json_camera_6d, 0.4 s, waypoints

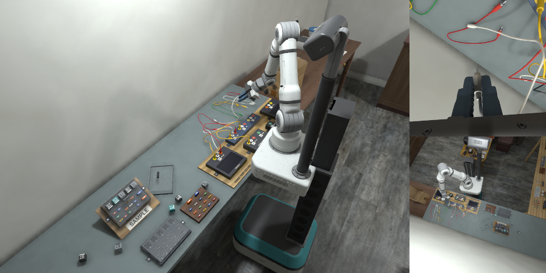R 216 -233 1785, -69 46 57, 18 86 -48, 9. Base. Camera 1279, -4 -73 -68
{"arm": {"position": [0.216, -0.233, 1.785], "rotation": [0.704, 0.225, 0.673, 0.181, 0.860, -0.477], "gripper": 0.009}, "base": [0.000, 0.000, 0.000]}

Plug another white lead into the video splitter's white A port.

{"arm": {"position": [0.265, -0.152, 1.807], "rotation": [0.800, 0.403, 0.444, -0.004, 0.744, -0.668], "gripper": 0.000}, "base": [0.000, 0.000, 0.000]}
